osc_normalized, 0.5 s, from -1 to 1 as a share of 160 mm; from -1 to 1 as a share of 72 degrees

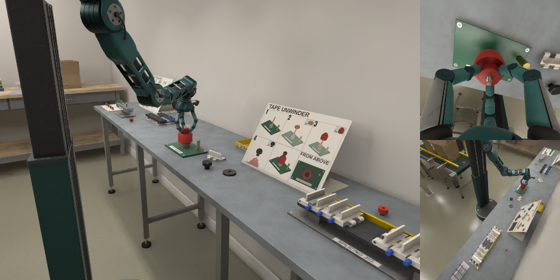R 433 374 113, 0 0 -100, 1 -100 0, 39, tips 0 -29 151, 24 14 151, -24 14 151. Base. Camera 56 -1075 517, 32 90 -30, 94 -33 0

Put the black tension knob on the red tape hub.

[0.028, -0.292, 0.341, 0.003, -0.003, -0.017, 0.20, 0.000, -0.049, 0.013, 0.051, 0.029, 0.011, -0.059, 0.034, 0.005, 0.000, 0.000, 0.000]
